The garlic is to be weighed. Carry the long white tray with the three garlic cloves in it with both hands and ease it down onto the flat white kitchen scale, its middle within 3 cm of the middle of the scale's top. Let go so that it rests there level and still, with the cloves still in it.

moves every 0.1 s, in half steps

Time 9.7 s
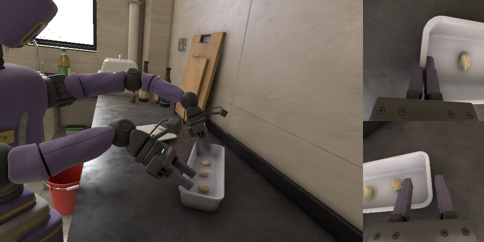C517 R514565351588547488480513403029e424550327 L533577421547586479480488403003e456525444

R523538494e510490527
R518532496e509492531
R512526497e507494531
R504514496e504496522
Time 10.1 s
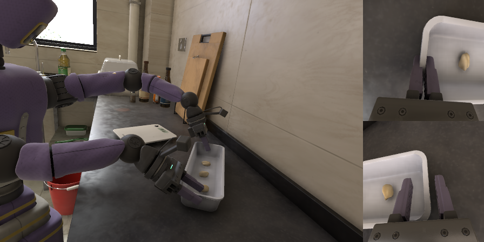C517 R519572350588546488481512403029e426549332 L533577421547586479480488403003e456525445

hold
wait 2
R494498499500500500476
hold
hold
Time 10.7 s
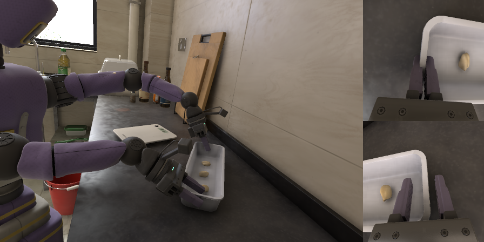C517 R520573350588546489481513403029e426548333 L533577421547586479480488403003e456525444

hold
hold
hold
R494492499500498500497 L494496499
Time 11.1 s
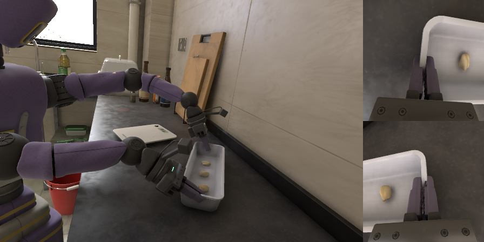C517 R520573350588546488480512403002e426548333 L533577422547586479480488403003e456525445

R494484499 L496486500
R494472499e504480500 L496472500
R494462499500498500508e504472500 L494462499
R492466499 L494466497
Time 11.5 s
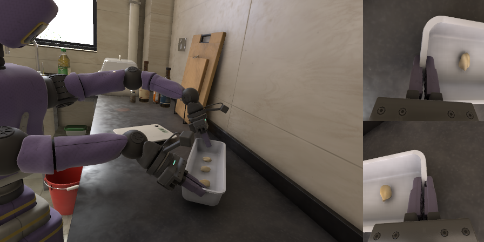C517 R520570350588546488481512403002e426544332 L533573422547586479480487403003e455523445

R492482499 L494482497
hold
hold
hold
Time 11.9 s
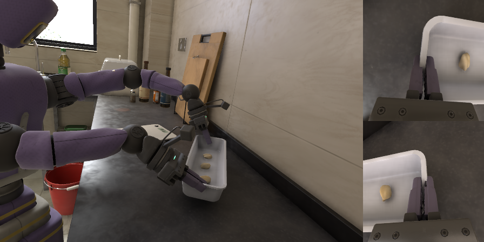C517 R520566350588547488481512403002e426543331 L533570421547586479480487403003e455522445

hold
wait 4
R487496511500494500500 L479494512502496498500
R480494522500490500500 L463492527502490498500
R471492536500488500500 L448490540500488500500
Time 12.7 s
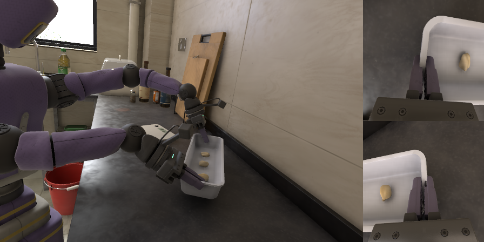C517 R518566352588546491484512402002e426543330 L530570424548586481483488402003e452521449

R468492543502484500500 L435490548500486500500
R465492549502482500500 L427492556500484502500
R465494553500480500500 L423494557500482502500
R465496555500480500500 L421498557500482500500
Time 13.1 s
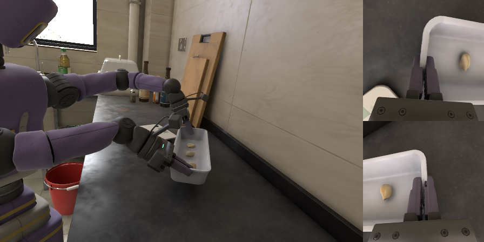C517 R512565363589546501495512401002e425544327 L515568436550586486494488401003e439531464

R465496557500480500500 L421498555500482500500
R465496559502480500500 L421498555500482502500e453596510
R464498561502480500500 L421498557500482502500
R464498563500480500500e505496514 L421500557500480502500
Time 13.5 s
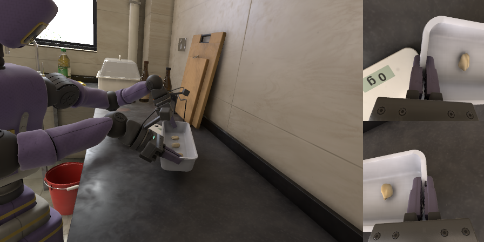C517 R505564376588546512507512401002e425545328 L499567449551586493506488401003e428555468

R464498563500480500500 L421500557500480502500
R464498563500480500500 L421500555500482502500e448536501
R464498563502480500500 L421500555502482502500e437516508
R462498565502478500500 L419500555502480502500e429504512
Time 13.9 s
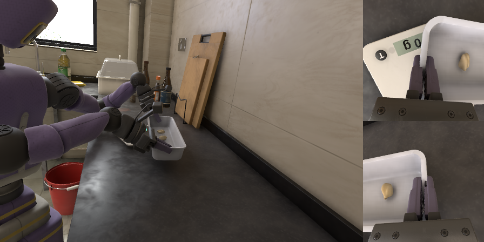C517 R498564390585547524521512403002e426545331 L482568461552586499520487403003e415563468

R462500567500478500500 L419500555500480500500e421494511
R462500569500480500500 L419502555500480500500e415486508
R462502567500480500500 L421502553502480502500e413480504
R464502563502480500500 L427502550502482502500e424482497
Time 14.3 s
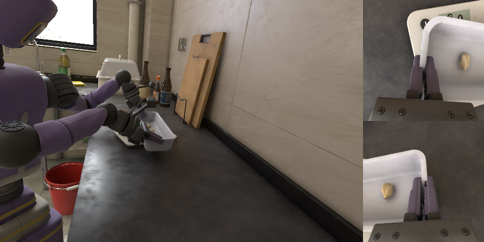C517 R490565405581547535534512407002e427545337 L465568473551586507533487407003e396562469

R469502557502482500500 L434504542502484500500e443494489
R474506544500486498500 L449506532500488500500
R479506530500490498500 L464506523500492502500
R489502515 L481502510500494502500
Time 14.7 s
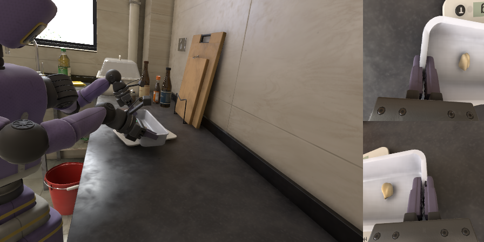C517 R485566415577547543543512410002e427546343 L454570481550586511541488410003e386562466

hold
hold
R496504498 L498504498
R496508498 L498510500
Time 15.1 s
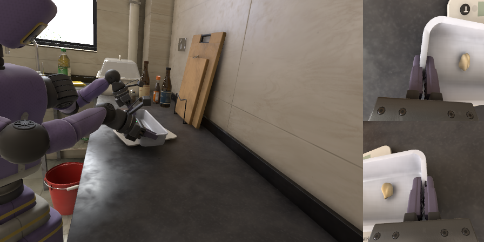C517 R485567415577547543543512411002e427547343 L453570481550586512542488410003e385563466

R496508498 L498510500
R496506498 L498508500
R496506498 L498506498
L498504498
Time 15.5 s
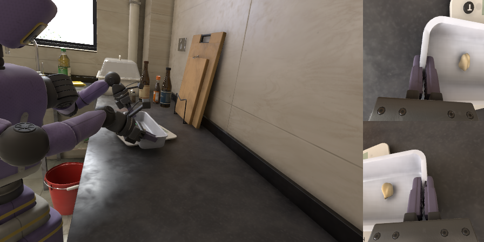C517 R485569415577547543543512410002e427548343 L453572481550586512542488410003e385564465

hold
R498500500 L498502500
hold
hold
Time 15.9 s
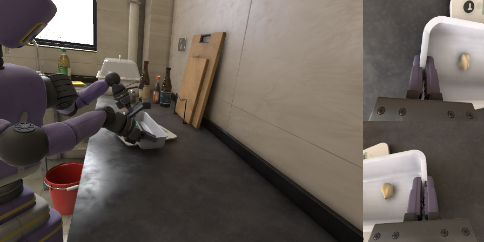C517 R485569415577547543543512410002e427548343 L453572481550586512542488410003e385564465

R496500500500500500527 L498502500500500500527
hold
hold
hold
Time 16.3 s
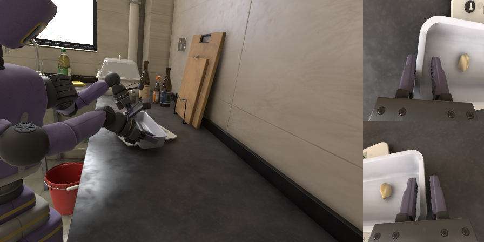C517 R485569416577547543543512410024e427548343 L453573481550586511542488410027e385564465

hold
hold
R496496498 L496494500
R489482493 L492478497
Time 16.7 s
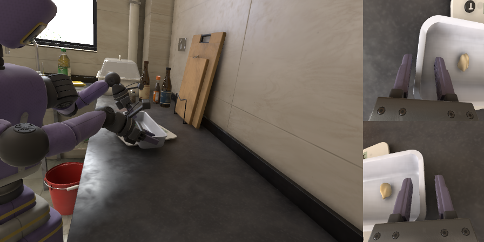C517 R485569415577547543543512410029e427548343 L453573481550586512542488410030e385564465

R479464488 L488460495
R468446481 L481442486
R460434474 L476430474e494456518
R455430468 L474428457e492450517
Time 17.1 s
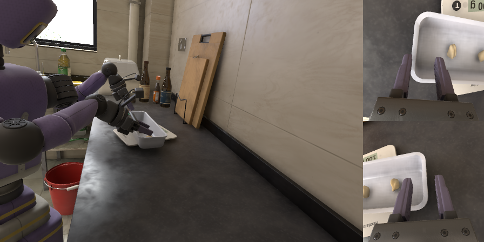C517 R479558411577547543543512410029e427543337 L450561478550586512542488410030e385558468

R453432464 L473434443
R457438462 L475442438
R461446466e495466469 L477450440500500500500
R470458473 L482464450
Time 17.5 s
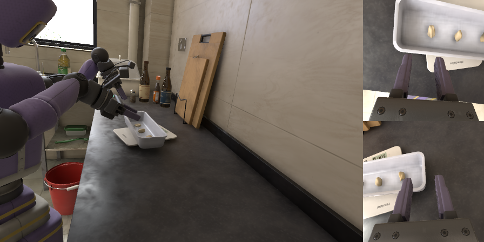C517 R470545404577547543543512411029e426536329 L445548466550586512543488410030e386550471

R480470482 L487476465
R487484491 L492486481
hold
hold
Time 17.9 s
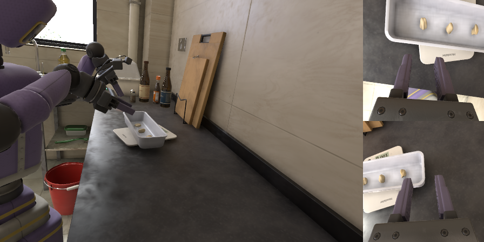C517 R467541401577547543543512410029e426533327 L443545461550586512543488410030e388547472

hold
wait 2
R500498498 L500498498
hold
hold
